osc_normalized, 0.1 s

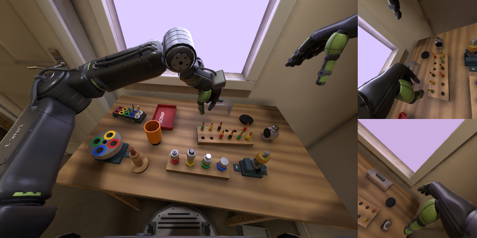R 440 -360 264, 0 0 -100, 100 0 0, 96, tips 15 -12 123, 21 106 124, 4 106 125, -13 107 122, -28 104 102. L 418 -98 137, -1 0 -100, -55 84 1, 10, tips 15 -29 125, 15 -64 126, 7 -44 75, -9 -40 66, -21 -39 60. Camera 102 -2 412, 70 0 -72, 0 -100 0

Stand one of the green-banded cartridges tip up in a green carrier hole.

[0.000, 0.000, 0.000, 0.000, 0.000, 0.000, -1.00, 0.000, 0.000, 0.000, 0.000, 0.000, 0.000, 0.000, 0.000, 0.000, 0.000, 0.000, 0.000, 0.000, 0.000, 0.000, -0.047, -0.137, -0.009, 0.005, 0.001, 0.016, 0.80, 0.000, 0.000, 0.000, 0.000, 0.000, 0.000, 0.000, 0.000, 0.000, 0.000, 0.000, 0.000, 0.000, 0.000, 0.000]
